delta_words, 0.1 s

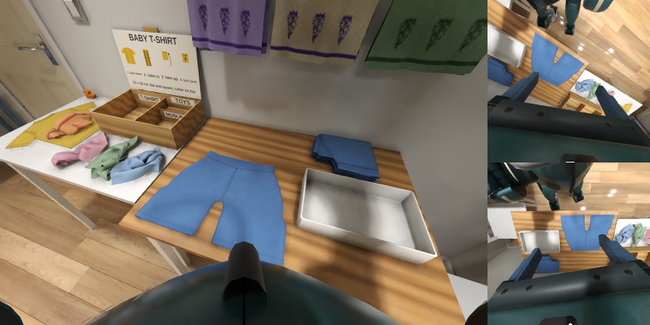R 70 -54 171, -8 100 -6, -99 -7 10, 110. L -168 -59 199, 0 100 0, -100 0 0, 110. Base. Head 0 45. Camera 1292, 0 71 71, 100 0 0

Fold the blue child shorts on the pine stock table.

R left 14 down 8 away 5 tipnear 4 cw 6 tipleft 4 L right 0 B500500500
